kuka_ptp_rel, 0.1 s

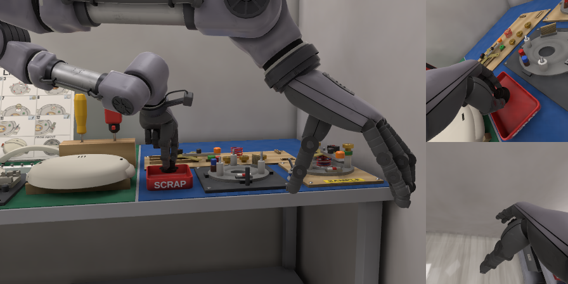R joints 28 -15 58 161 50 -170, 622 -8 113, 0 0 -100, 100 0 0, 96, tips 15 -12 123, 26 105 124, 5 106 125, -16 106 122, -40 102 103. L joints -22 -1 97 -37 -85 108, 233 374 43, 0 0 -100, 20 -98 0, 21, tips 15 -30 124, 22 -66 125, 5 -64 125, -12 -43 56, -28 -40 51. Torso joints 756. Base. Camera 627 -523 253, -30 94 -17, 95 30 -1

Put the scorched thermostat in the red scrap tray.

L: PTP_REL {A1 0.33, A2 -0.07, A3 -1.24, A4 -0.14, A5 0.73, A6 0.55}
L: GRIP(5.7)
